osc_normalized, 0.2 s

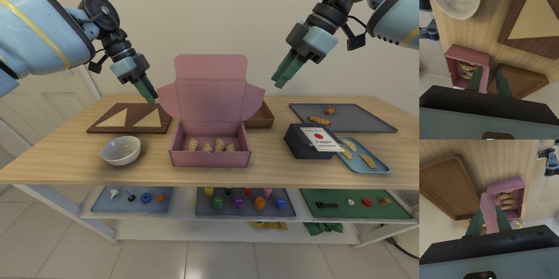R 639 -180 236, 12 37 -92, -99 4 -11, 30. L 664 198 169, 0 -36 -93, 100 5 -2, 30. Base. Head 1 41. Camera 236 2 367, 75 2 -66, 2 -100 0

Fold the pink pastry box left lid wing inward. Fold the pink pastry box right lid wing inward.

[0.112, 0.023, -0.029, 0.000, 0.000, 0.000, 0.46, 0.000, 0.000, 0.000, 0.000, 0.000, 0.000, 0.46, 0.000, 0.000, 0.000, 0.000, 0.000]
